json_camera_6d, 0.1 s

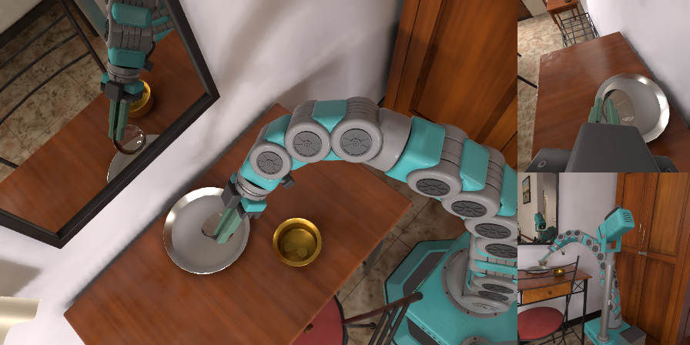R -74 123 861, -43 69 58, -38 -72 57, 8. Camera 1687, -16 -39 -91
{"arm": {"position": [-0.074, 0.123, 0.861], "rotation": [-0.815, -0.028, -0.578, -0.383, -0.723, 0.575], "gripper": 0.008}}

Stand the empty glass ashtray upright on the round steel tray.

{"arm": {"position": [-0.087, 0.127, 0.874], "rotation": [-0.763, 0.066, -0.643, -0.431, -0.793, 0.430], "gripper": 0.000}}
